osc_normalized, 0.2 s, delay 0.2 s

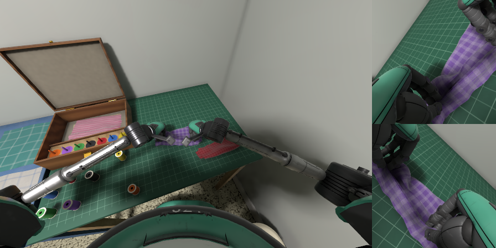R 419 -37 41, 1 3 -100, 90 43 2, 0, tips 15 38 125, 21 52 126, 4 50 125, -12 47 122, -28 49 109. L 419 117 34, 2 1 -100, -98 21 -2, 0, tips 15 -43 123, 21 -57 125, 5 -55 125, -13 -52 122, -28 -54 109. Base. Head 0 48. Camera 108 0 549, 61 0 -79, 0 -100 0

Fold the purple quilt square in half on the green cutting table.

[0.019, -0.001, 0.042, 0.016, -0.016, -0.025, 1.00, 0.000, 0.000, 0.000, 0.000, 0.000, 0.000, 0.000, 0.000, 0.000, 0.000, 0.000, 0.000, 0.000, 0.000, 0.000, 0.005, 0.007, 0.072, 0.008, -0.013, -0.006, 1.00, 0.000, 0.000, 0.000, 0.000, 0.000, 0.000, 0.000, 0.000, 0.000, 0.000, 0.000, 0.000, 0.000, 0.000, 0.000, 0.000, 0.000, 0.000, 0.000, 0.000]
